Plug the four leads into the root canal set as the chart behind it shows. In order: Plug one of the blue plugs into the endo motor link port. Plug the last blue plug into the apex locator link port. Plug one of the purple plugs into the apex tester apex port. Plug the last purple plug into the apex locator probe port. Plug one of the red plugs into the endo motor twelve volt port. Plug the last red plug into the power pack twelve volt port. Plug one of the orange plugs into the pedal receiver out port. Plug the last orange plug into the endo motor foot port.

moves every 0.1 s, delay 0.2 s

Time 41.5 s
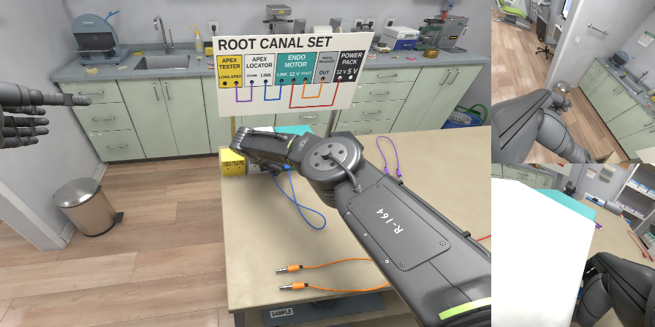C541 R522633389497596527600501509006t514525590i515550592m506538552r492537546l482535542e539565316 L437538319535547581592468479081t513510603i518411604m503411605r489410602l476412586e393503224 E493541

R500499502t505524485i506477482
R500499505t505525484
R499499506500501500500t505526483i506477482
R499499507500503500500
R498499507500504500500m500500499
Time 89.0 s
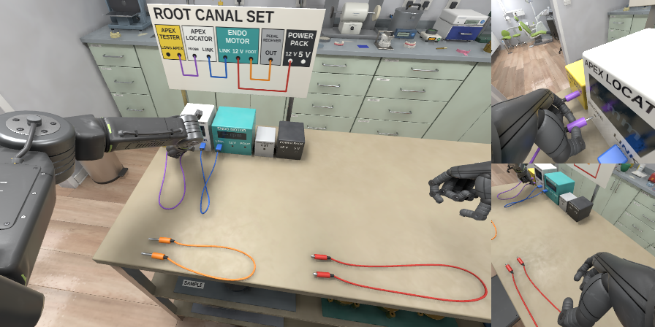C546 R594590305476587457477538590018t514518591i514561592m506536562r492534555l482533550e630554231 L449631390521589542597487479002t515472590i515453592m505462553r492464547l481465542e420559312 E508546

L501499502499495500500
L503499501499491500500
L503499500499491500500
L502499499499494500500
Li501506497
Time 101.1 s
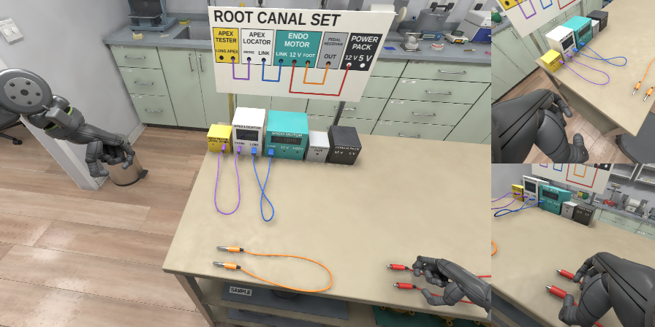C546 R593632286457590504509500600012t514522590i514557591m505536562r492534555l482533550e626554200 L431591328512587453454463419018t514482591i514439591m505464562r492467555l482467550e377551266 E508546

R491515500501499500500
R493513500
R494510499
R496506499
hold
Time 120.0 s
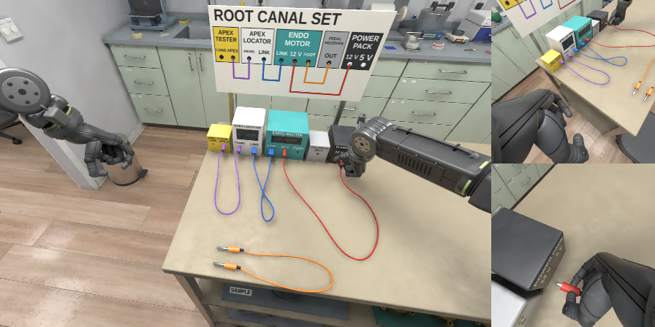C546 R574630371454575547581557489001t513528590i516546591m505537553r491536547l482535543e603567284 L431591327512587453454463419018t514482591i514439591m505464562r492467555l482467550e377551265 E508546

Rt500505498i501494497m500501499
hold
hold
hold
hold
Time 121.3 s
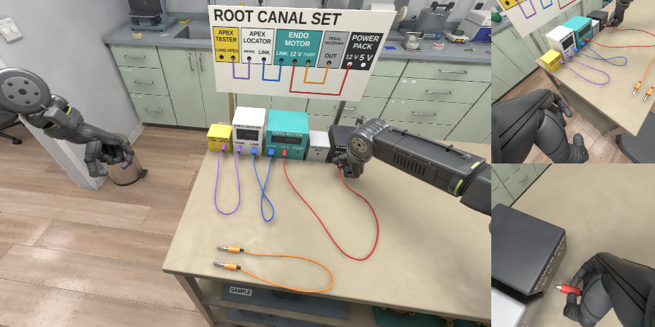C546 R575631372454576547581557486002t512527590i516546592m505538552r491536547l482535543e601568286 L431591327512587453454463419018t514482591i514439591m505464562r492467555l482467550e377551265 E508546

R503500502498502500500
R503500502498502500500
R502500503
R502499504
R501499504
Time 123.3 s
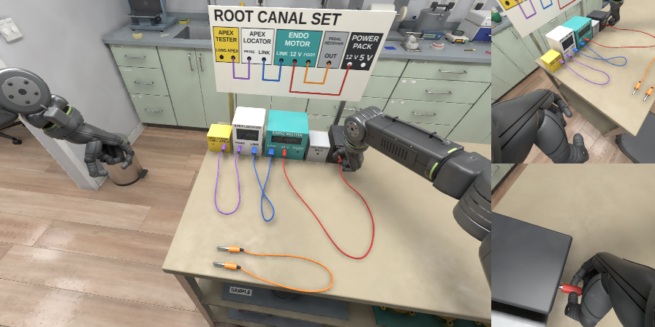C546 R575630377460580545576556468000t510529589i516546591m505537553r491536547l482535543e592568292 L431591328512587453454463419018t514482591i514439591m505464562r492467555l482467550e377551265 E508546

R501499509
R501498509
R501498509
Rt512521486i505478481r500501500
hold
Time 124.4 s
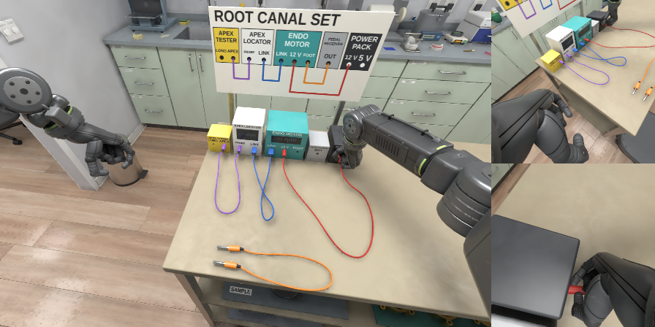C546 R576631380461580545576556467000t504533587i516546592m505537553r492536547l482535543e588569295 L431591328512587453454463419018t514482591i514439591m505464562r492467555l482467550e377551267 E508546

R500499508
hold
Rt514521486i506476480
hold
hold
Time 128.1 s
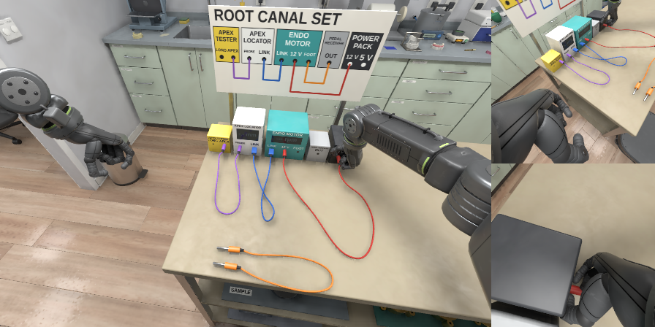C546 R576630379460580545577556469010t514524590i514555591m505537562r492534554l482533549e590567293 L431591327512587453454463419018t514482591i514439591m505464562r492467555l482467550e377551265 E508546

R499500494507492499500t500499500
R500499494506492499500r500499501
R500499495506493500500
R499499496504494500500
R500500496504495500500
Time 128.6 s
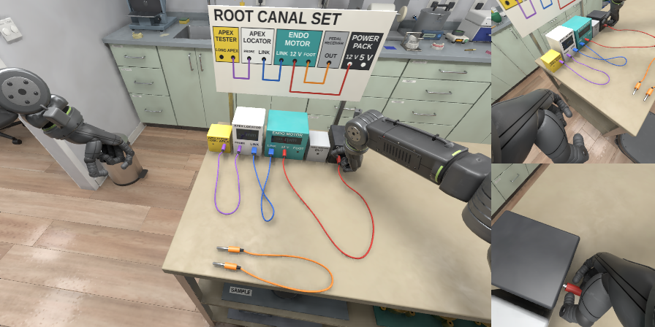C546 R575630377456577547581557482009t515524590i514555591m505537562r492534555l482533550e597567289 L431591327512587453454463419018t514482591i514439591m505464562r492467555l482467550e377551265 E508546

hold
hold
hold
hold
Rt500504500i501495500
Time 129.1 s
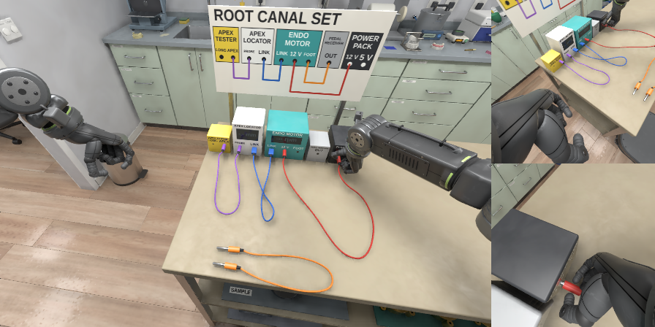C546 R575630376454575548581557489010t515524590i514555591m505537562r492533556l482533550e599568288 L431591327512587453454463419018t514482591i514439591m505464562r492467555l482467550e377551265 E508546

hold
Ri501495500
Rt500502500i500495500
R500499499i500495500
Rt500502500i499500500
Rt500501499i501497498m500500499r500500499
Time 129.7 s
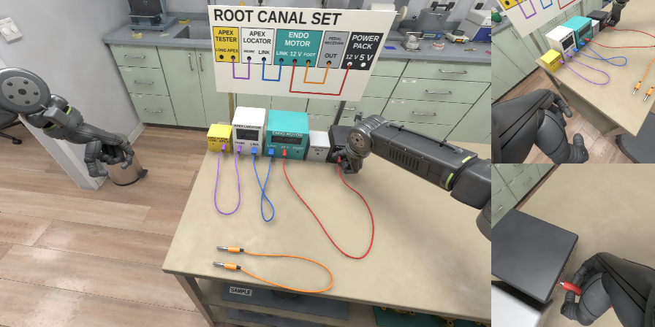C546 R575630376454575547581557489003t515528590i515550592m505537562r492533556l482533550e599568288 L431591327512587453454463419018t514482591i514439591m505464562r492467555l482467550e377551265 E508546

Rt501506496i502492495m500500497r500500498l500500498
Rt501509495i502488493r500500497
Ri502490494m500500497l501500498
Rt501510496i501489494m500500497r500500498l501501498
Ri498488493r500500498
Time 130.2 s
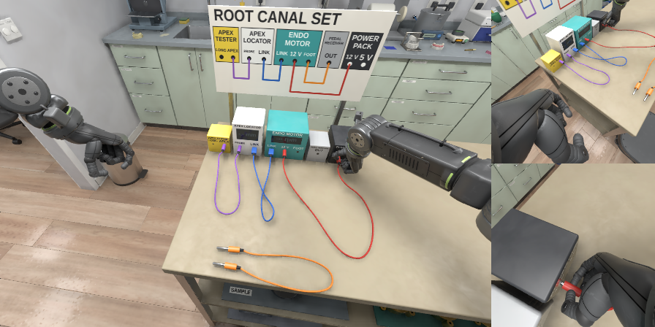C546 R575631376454575547581557489001t515529589i520548592m505537559r492533553l482533548e599568288 L431591327512587453454463419018t514482591i514439591m505464562r492467555l482467550e376551265 E508546

Rm500500497r500500498l500500498
R500499498t502510495i502489494r500500498l500500498
R501499498499499500500t502517491i503484489m500500498r500500498
R501498499497497501500t503522485i504478482m500500498r500500498l500500498
R501498501496496501500t504523484i504478481m500500498r500501498
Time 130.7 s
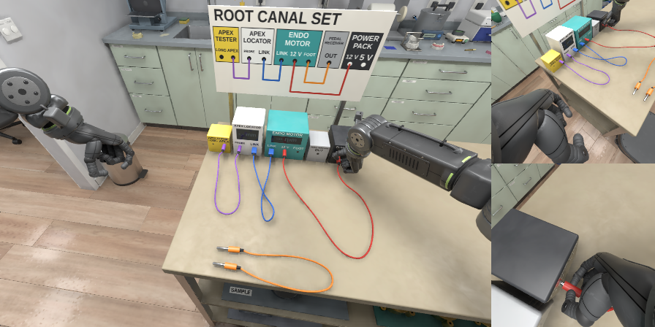C546 R575630376454575547581557489001t515529590i517548592m505537556r492533550l482534545e599568288 L431591327512587453454463419018t514482591i514439591m505464562r492467555l482467550e376551265 E508546

R501498502t504524483i505476480l500501498
R502499504i506477481m500501498
R502499507r499501499
R502499509
R501499510
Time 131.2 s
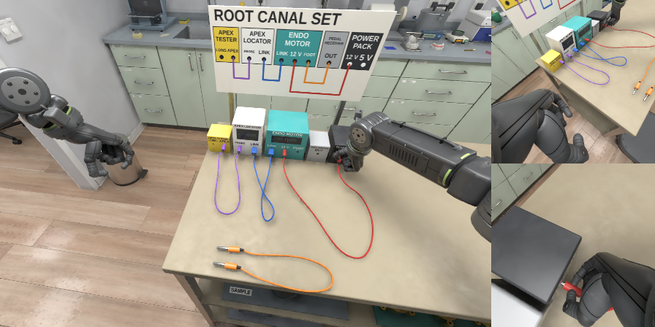C546 R575630377451576543581558490000t513530590i515548592m505538553r492534548l482535543e597568290 L431591328512587453454463419018t514482591i514439591m505464562r492467555l482467550e377551266 E508546

R501499510
R501500507t507523484i506476480r500501499
hold
hold
hold
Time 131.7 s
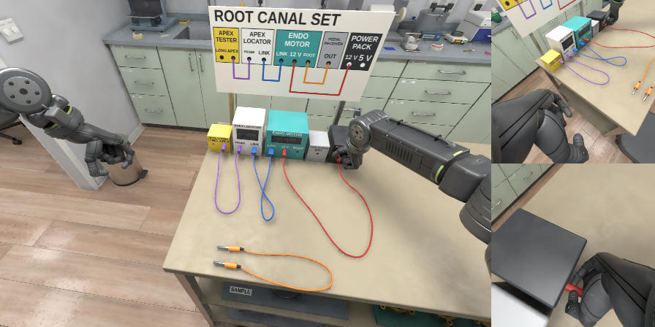C546 R576630380451576543581557490000t511530589i515548592m505538552r491535547l482535543e595568292 L431591328512587453454463419018t514482591i514439591m505464562r492467555l482467550e377551267 E508546

R501500501
R500500498
R500500496
R499500494
hold
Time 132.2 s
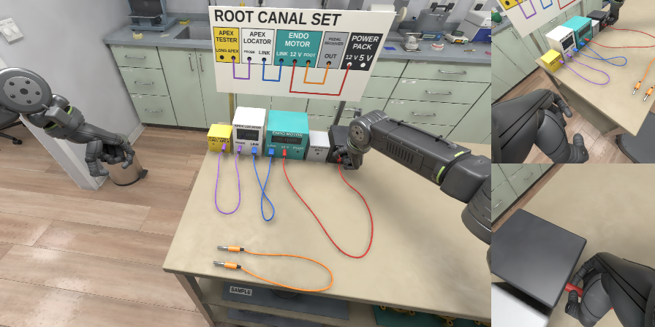C546 R575630378452576543581557490000t512530590i515548592m505538552r491536547l482535543e596568290 L431591328512587453454463420018t514482591i514439591m505464562r492467555l482467550e377551266 E508546

hold
hold
hold
R500499498
Rt504523482
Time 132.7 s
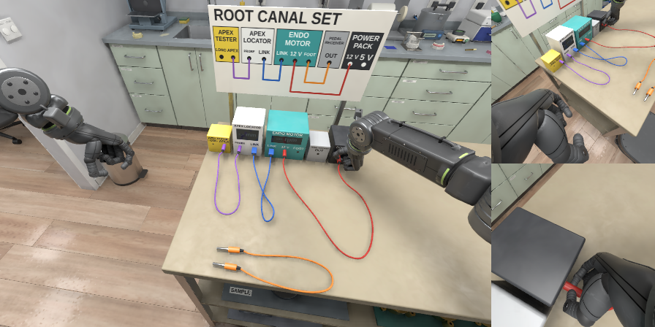C546 R575630377451576543581557490000t514530590i515547592m505538552r491536547l482535543e597568289 L431591327512587453454463419018t514482591i514439591m505464562r492467555l482467550e376551264 E508546

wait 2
Rt503521486i505479484
Rt501509495i502490494
Rt500499500i500499500
Ri500501500
Rt500498500i500502500
Rt500498499i500502499
Rt500496499i499505499
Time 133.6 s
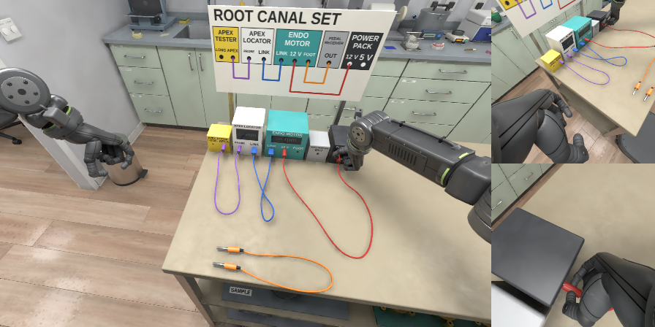C546 R575630377451576543581558490004t513528590i515550593m505538552r491536547l482535543e597568289 L431591327512587453454463419018t514482591i514439591m505464562r492467555l482467550e376551265 E508546

Rt501495500i499506499m500499504r500498502l500498502
Rt501498501i499504500m500499505r500498505l500498505
Rm500500505r500499504l500499503
R501498498m500500505r500500503l500500502
R504491493i500499500m500500505r500500502l501500501
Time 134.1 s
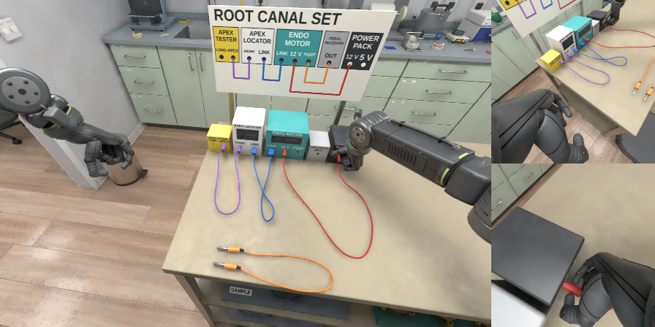C546 R575630377451576543581558490010t514524591i514555592m505537557r491534551l482533546e597568289 L431591327512587453454463419018t514482591i514439591m505464562r492467555l482467550e377551265 E508546

R507481485500499500500
R496473474500492498500r500500502l500500501
R478470464501483495500m500500501r500500502l500500501
R461473458501474492500l500500501
R451479455502468490500t500498500i500502500r500500502l500500501e515485488
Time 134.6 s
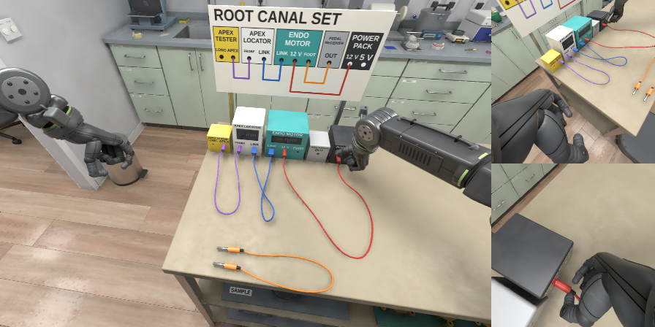C546 R574623371450577540583556496009t514524591i515554592m505537562r492534554l482533548e603564284 L431591327512587453454463419018t514482591i514439591m505464562r492467555l482467550e376551265 E508546

R449486456503464490500t499493500i499507500l500500501
R450492457504463490500l500500501
R452497459505462490500l501500501
R454499460506462491500
R455500461507462492500e501497499
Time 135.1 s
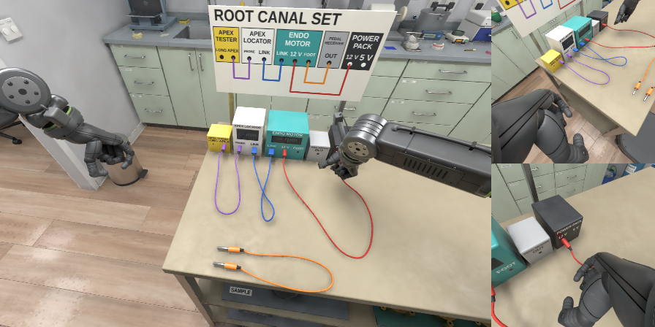C546 R554618353448583519582542539018t513518591i514561592m505537562r492534555l482533549e609560280 L431591327512587453454463419018t514482591i514439591m505464562r492467555l482467550e377551265 E508546

R455501462507463493500
R456502462508463493500
R456503462509463494500
R456503461510463496500
R456503461510463497500e496502504
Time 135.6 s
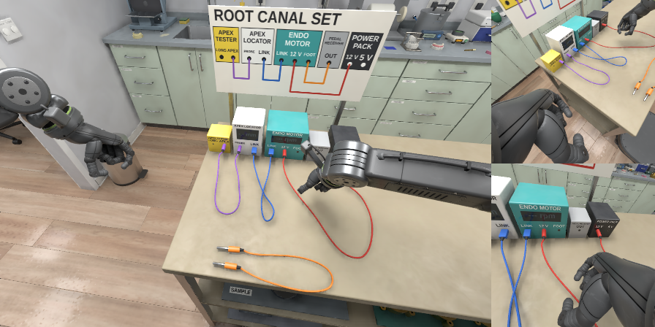C546 R534619336453588501550525583019t513517591i514561592m505537562r492534556l482533550e609560280 L431591328512587453454463419018t514482591i514439591m505464562r492467555l482467550e377551265 E508546

R455503460510463498500
R454503459511463499500
R451506457511463500500
R449509456511464501500
R451516459510467502500e481517514
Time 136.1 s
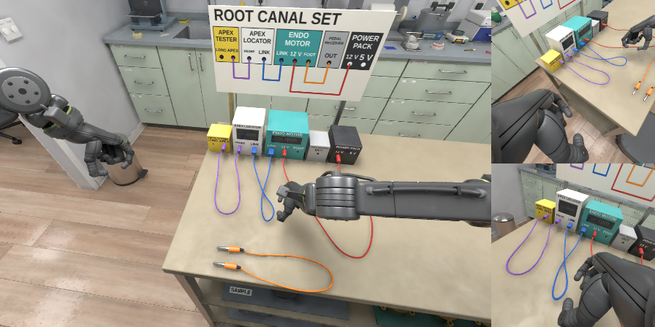C546 R517620321458590492506512599019t513517591i514561592m505537562r492534556l482533550e606562283 L431591328512587453454463419018t514482591i514439591m505464562r492467555l482467550e377551265 E508546

R455522465508472503500
R464526473506479503500
R473528482503487502500
R484522489
hold
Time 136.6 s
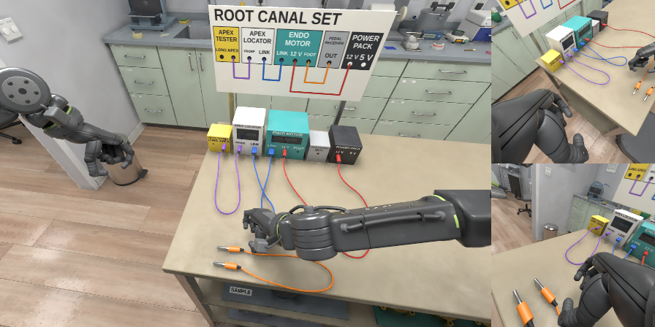C546 R499629307460590486469501595019t513517591i514561592m505537562r492534556l482533550e598571288 L431591328512587453454463419018t514482591i514439591m505464562r492467555l482467550e377551265 E508546

hold
R500501498
hold
hold
R497506500
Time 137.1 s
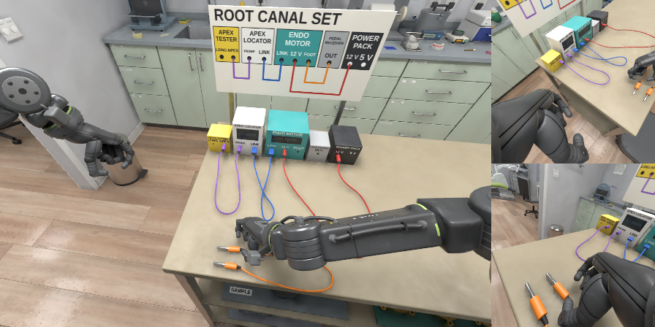C546 R497632306459590486468500595019t513517591i514561592m505537562r492534556l482533550e596574288 L431591328512587453454463419018t514482591i514439591m505464562r492467555l482467550e377551265 E508546

R494512500501500501500
R492515499
R493514498
R495512498
R496510498
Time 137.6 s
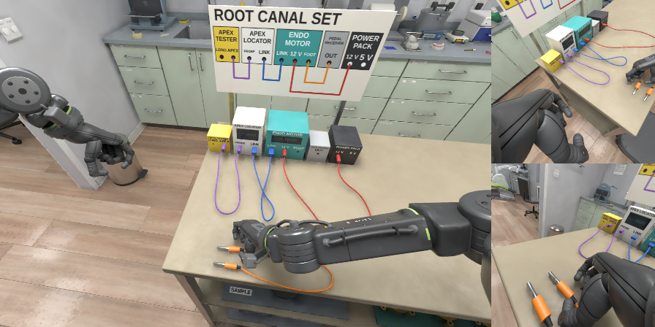C546 R495636306459590486468500595019t513517591i514561592m505537562r492534556l482533550e594578288 L431591328512587453454463419018t514482591i514439591m505464562r492467555l482467550e377551265 E508546

hold
R499503498500501500500
hold
Rt501503500i501497500
Rt501505500i501495500
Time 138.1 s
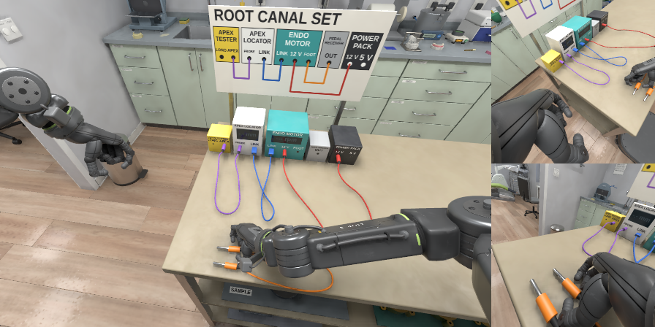C546 R494639306459590487468500595019t513518590i514561591m505537562r492534556l482533550e593580288 L431591328512587453454463419018t514482591i514439591m505464562r492467555l482467550e377551265 E508546

hold
Ri500495500
Ri500495500
Rt500502500
Rt500502500i501495500
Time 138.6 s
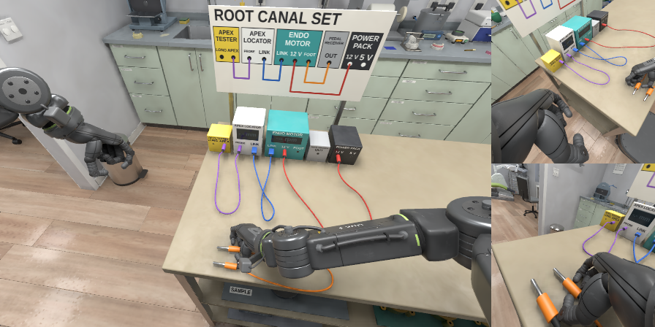C546 R494639306459590487468500595011t515522590i515555591m505537562r492534556l482533550e593581288 L431591328512587453454463419018t514482591i514439591m505464562r492467555l482467550e377551265 E508546

Rt500503500i501495500
Rt499504501
Rt499500500i499500500
Rt500504499i500497498m500500499r500500499
Rt500508496i501492495m500500497r500500497l500500498
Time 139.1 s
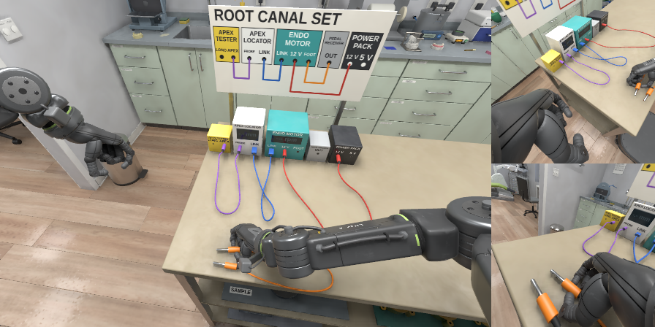C546 R494639306459590486468500595006t515525590i515550592m505537562r492534556l482533550e593581288 L431591328512587453454463419018t514482591i514439591m505464562r492467555l482467550e377551265 E508546

Rt501511495i502490494
Rt500508497i501493496m500500497
Ri501493498m500500497r500500498l501500498
Rr500500498
Rt500503499i500496499m500500497r500500498l501501498
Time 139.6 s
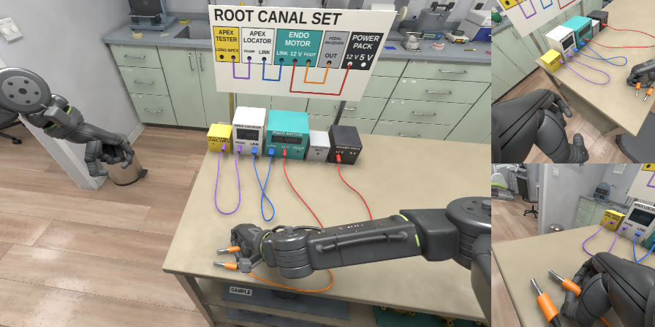C546 R494639306459590487468500595003t515527589i515549591m506537558r492534552l482533547e593581288 L431591328512587453454463419018t514482591i514439591m505464562r492467555l482467550e377551265 E508546

Rt501505498i501495497r500500498l500500498
R502497500t501507497i501493496m500500498r500500498l500500498e500494502
R504490502t501508497i502492496m500500498r500500498l500500498
R508478506500502500500t501505498i501494497m500500498r500501498
R513465510498508500500t501504499i501496498l500501499
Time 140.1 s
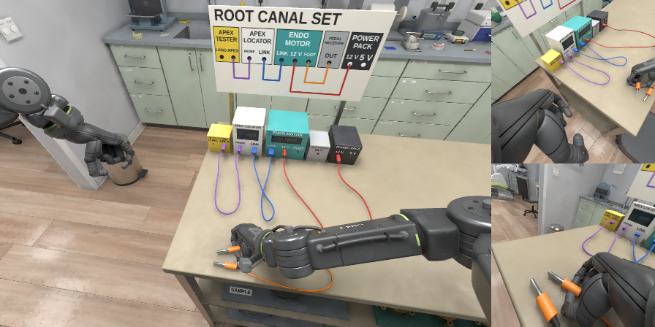C546 R494637306459590487469500595004t515526590i516548591m506537554r492533549l482533544e593580288 L431591328512587453454463419018t514482591i514439591m505464562r492467555l482467550e377551265 E508546

R519455515495516499500m500501499r500501499e511468503
R527451521492524499500r500501499e512465501
R533453527490529500500t501506497i501494497l500501500e514465498
R539461532489533500500t501507497i501493497
R542471535489534501500t501509496i501492496r499501499
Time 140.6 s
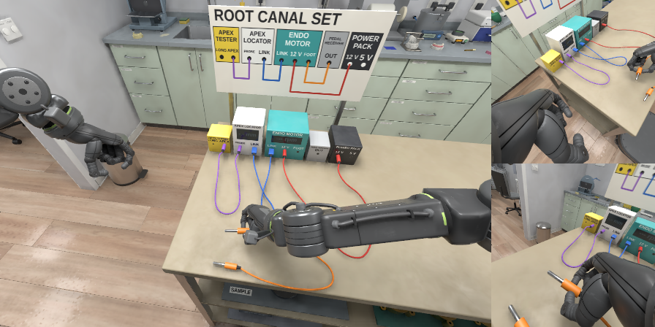C546 R502622314457589490491507599004t515526590i516549591m506538553r492535548l482534543e598568288 L431591328512587453454463419018t514482591i514439591m505464562r492467555l482467550e377551265 E508546

R544480536490534502500t501510496i501491495
R544487536490534503500t502511495i502490494
R544492536490535504500e509493493
R543494535490535505500t501512495i502489494e508485495
R542494534491535506500t501512495e505483497
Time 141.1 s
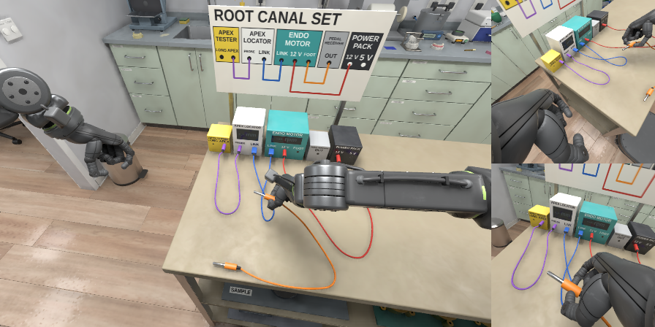C546 R519613329451587499537523590003t515527590i515548591m506538553r491536547l482535543e604562285 L431591328512587453454463419018t514482591i514439591m505464562r492467555l482467550e377551265 E508546

R542494534492534507500e505480497
R542494534493534508500e504484498
R543494535494534508500e504490497
R544494535495534509500e503496498
R544497536496534509500t505511495i498489493
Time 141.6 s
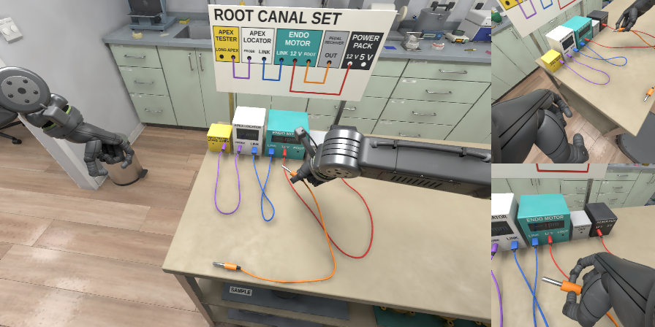C546 R536611344445582514571538559002t513528590i520548591m506538553r491536547l482535543e606555283 L431591328512587453454463419018t514482591i514439591m505464562r492467555l482467550e377551265 E508546

R544504538497534510500
R542514539497534510500
R535528536498531510500
R526537530499527508500i501489495
R516541521500522506500
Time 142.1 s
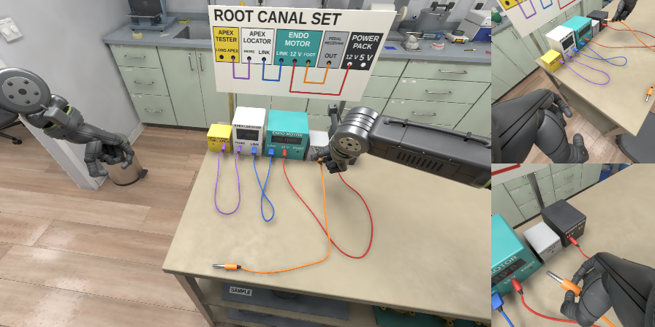C546 R553614361445576536584552518003t516527590i516548591m506538553r491536547l482535543e605559284 L431591327512587453454463419018t514482591i514439591m505464562r492467555l482467550e377551265 E508546

R509539514501516504500i500488493
R504534509i495488491
R502526506
R500516502t504511495i500488492
Rt503510495i501490494l500500499
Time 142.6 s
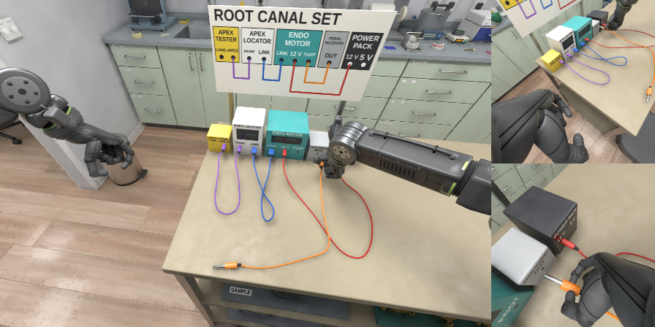C546 R557629368450572547582557500003t516527590i517548592m506538553r491536547l482535543e600567286 L431591327512587453454463419018t514482591i514439591m505464562r492467555l482467550e377551265 E508546

R500502499t502507498i501494497
Rt500505499i501495498
Ri499494497
hold
hold
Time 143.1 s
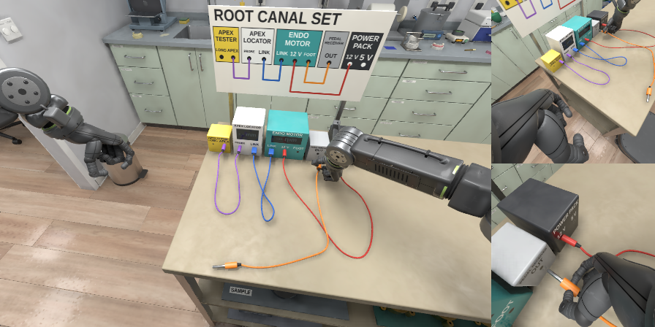C546 R557631369450572547582557500004t517526591i516548592m506538553r491536547l481535542e600568287 L431591327512587453454463419018t514482591i514439591m505464562r492467555l482467550e377551265 E508546

R501499500499499500500
R501499501498499500500
R501499502497498500500
R501499501496497500500
R501499501
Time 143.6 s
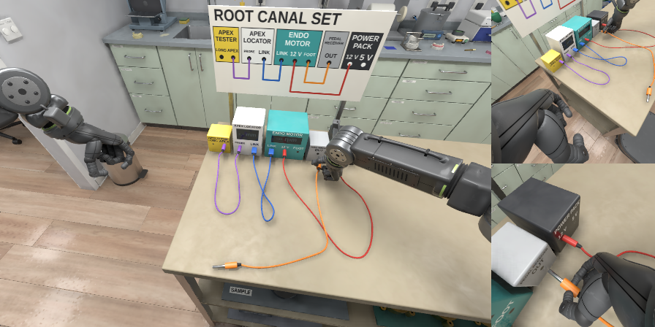C546 R557631369449573546582557500004t517526591i515548592m506538553r491536547l481535542e599568287 L431591327512587453454463419018t514482591i514439591m505464562r492467555l482467550e377551265 E508546

R502499501497498500500
R501499501497498500500
R502498501t499506497i501495497
R501499502
R501499504
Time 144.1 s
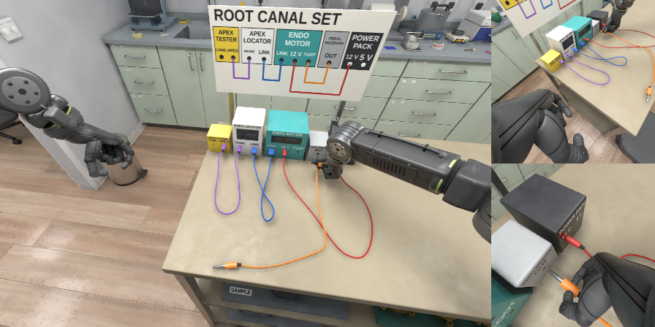C546 R557631370448575540582557500004t516526591i515548592m506538553r491536547l481535542e598568288 L431591327512587453454463419018t514482591i514439591m505464562r492467555l482467550e377551265 E508546

R501499505
R502499504
R503500503501498501500
R503500501502497501500
hold
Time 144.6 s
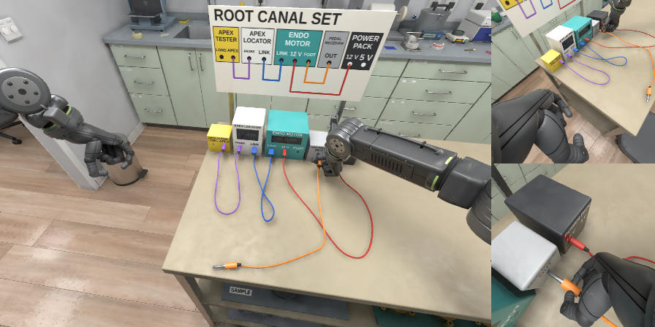C546 R558631372448575540582557501004t516527590i515549592m506538553r491536547l481535542e596568289 L431591327512587453454463419018t514482591i514439591m505464562r492467555l482467550e377551265 E508546

hold
hold
R501499502
R501499505t501508496i502491495l500500501
R501499507500500501500t501512494i502488493
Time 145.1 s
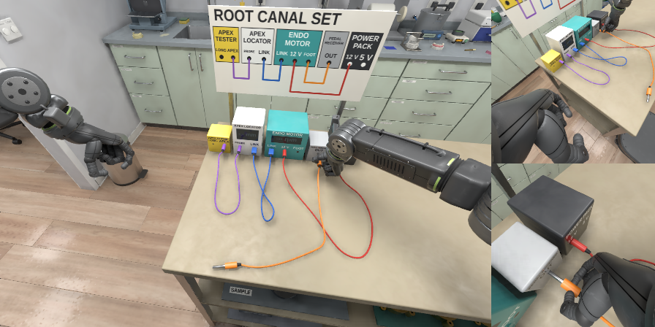C546 R558631373446574540582557503004t516527590i515549592m506538553r491536547l481535542e597568289 L431591327512587453454463419018t514482591i514439591m505464562r492467555l482467550e377551265 E508546

R502500508
R502499508t501514494i502486492
R502498509t501516492i500484489
R502498510t502519490i501482487
R502499510t503521488i504481486l501500500
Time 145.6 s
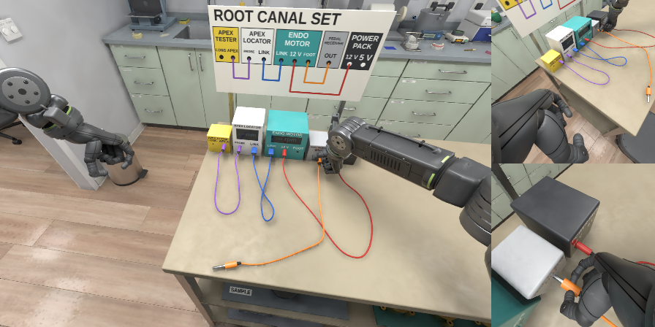C546 R559631376446574539581558503003t515527590i516548591m506538553r491536547l481535543e594569291 L431591328512587453454463419018t514482591i514439591m505464562r492467555l482467550e377551265 E508546

R502499511t504523486i505480485
R502499512t505525483i506478482
R503499513t505525484
R503499512t505524484
R502499509
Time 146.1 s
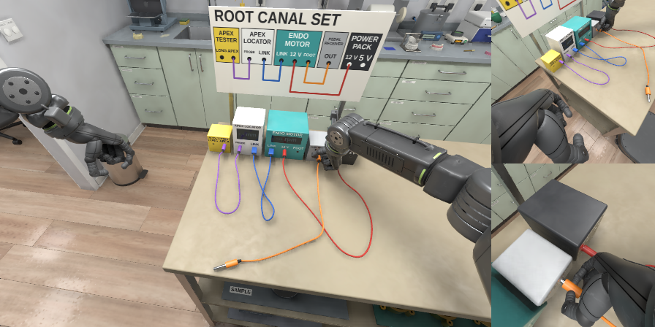C546 R559631380446574539581558503002t515528590i515548591m506538553r491536547l482535543e591570293 L431591328512587453454463419018t514482591i514439591m505464562r492467555l482467550e377551266 E508546

hold
hold
hold
R502499502
R501499498
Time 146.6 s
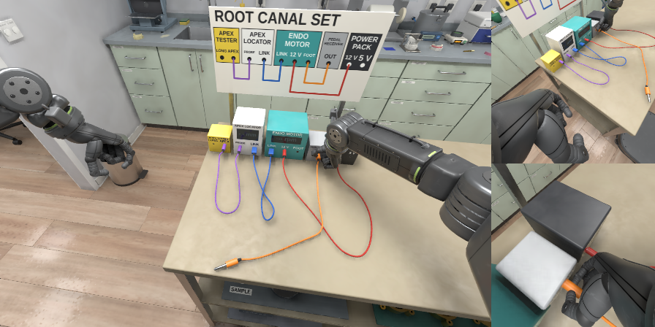C546 R559631381446574540581558503002t514528589i515548591m506538553r491536547l482535543e590570294 L431591328512587453454463419018t514482591i514439591m505464562r492467555l482467550e377551267 E508546

R501499496
R501499495
hold
Rt502524484
R501499497t501522485i505479484
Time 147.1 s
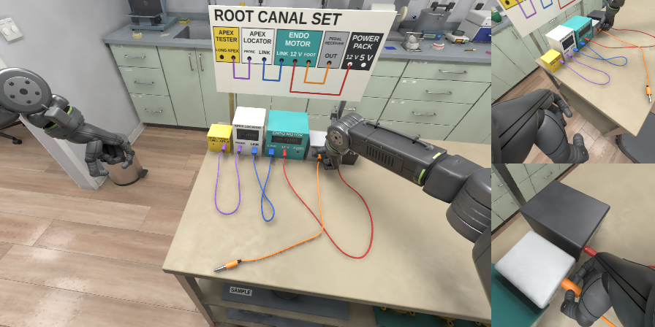C546 R559631379446574540581558503002t516528590i515548591m506538553r491536547l482535543e592570292 L431591328512587453454463420018t514482591i514439591m505464562r492467555l482467550e377551265 E508546

Rt501518489i504482488m500500499r500501499l500500499
Rt501516491i504484490
Rt501519489i504482488
R501499498t501520487i504481486
hold
Rl500500501
hold
Rt500513493i502487492
Rt500502499i500497499l500500499
Rt500499500i500501500l500500499
Rt500499500
Rt500499499i500502499
Rt500498499i500502499
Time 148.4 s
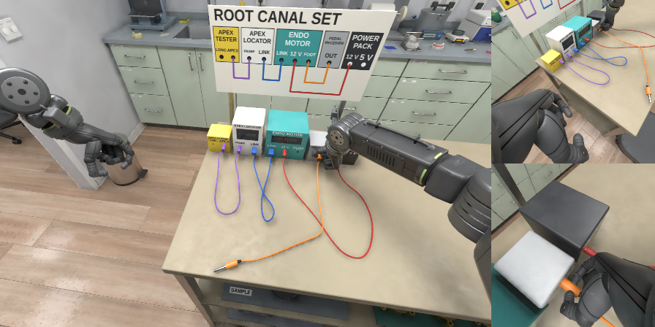C546 R559631379446574539581558503006t516526591i516550592m506538552r491537546l481535542e592569292 L431591327512587453454463419018t514482591i514439591m505464562r492467555l482467550e377551265 E508546

Rt499495500i499506499m500499503r500500501l501500502
Rt498495500i499505500m500499505r500498505l501499502
Rt499499500r500498504l501499504
Rt499502500m500500505r500499504l501498505
R502496496m500500505
R507487490m500500505l500500503
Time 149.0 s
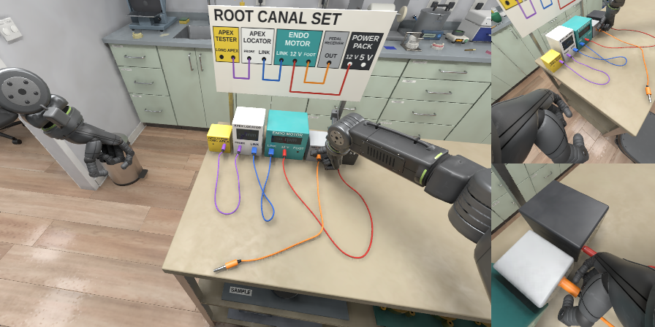C546 R559631379446574540581558503012t515522590i515556591m506537557r491535550l482534546e592569292 L431591327512587453454463419018t514482591i514439591m505464562r492467555l482467550e377551265 E508546

R506478480500497499500r500500502l500500501
R493471467501488496500l500500501
R477470456501478493500l501500501
R465474450502470491500r500500502e521484486
R459482448503466490500t500497500i500503500l501500501e516485489
